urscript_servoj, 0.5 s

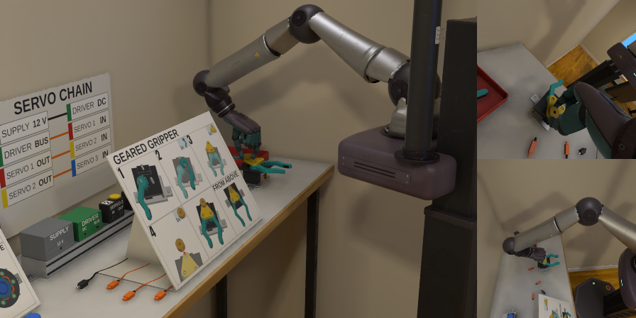R joints 1 71 25 54 145 -96 -11, 586 33 84, -1 -1 -100, -81 -58 1, 9, tips 15 30 124, 15 63 126, 7 45 62, -10 43 56, -22 42 51. Torso joints 736. Base. Camera -795 1275 650, 72 -63 -30, -66 -75 -1
servoj([0.0118, 1.2328, 0.4333, 0.9511, 2.5251, -1.6819, -0.1923])
rq_move(231)
set_thumb([0.015, 0.030, 0.124])
set_index([0.015, 0.063, 0.126])
set_middle([0.007, 0.045, 0.062])
set_ring([-0.010, 0.043, 0.056])
set_little([-0.022, 0.042, 0.051])
set_torso([0.736])
set_base([0.000, 0.000, 0.0000])

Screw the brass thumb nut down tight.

servoj([-0.0065, 1.1292, 0.4422, 1.1915, 2.2748, -1.4865, -0.4825])
rq_move(210)
set_thumb([0.015, 0.023, 0.124])
set_index([0.015, 0.070, 0.126])
set_middle([0.007, 0.045, 0.063])
set_ring([-0.010, 0.043, 0.057])
set_little([-0.021, 0.042, 0.051])
